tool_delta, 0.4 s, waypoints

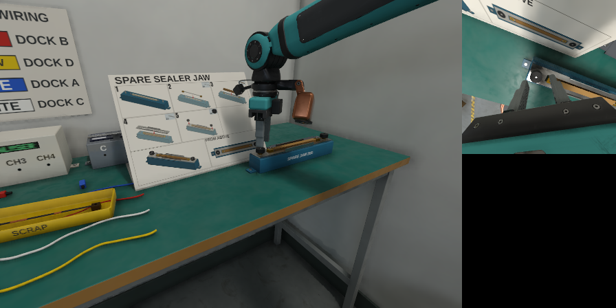R 87 188 576, 0 100 0, 43 0 90, 42. Camera 278, 0 37 93, 100 1 0

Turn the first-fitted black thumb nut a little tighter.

R463554472500500399500
